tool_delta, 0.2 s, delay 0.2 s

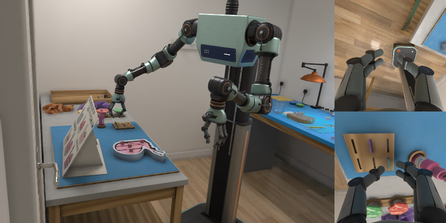R -288 605 1851, -9 100 -4, -90 -10 -42, 24, tips 0 -21 146, 12 20 146, -12 20 147. L 223 455 1135, 0 100 0, -67 0 74, 30, tips 0 24 146, 12 -23 147, -12 -23 147. Base. Camera 691, 2 29 96, 100 -8 0

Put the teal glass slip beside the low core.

R492498511500499503501t500500500i500500500m500500500 L500500500500500500499t500501500i500500500m500500500 B500500500
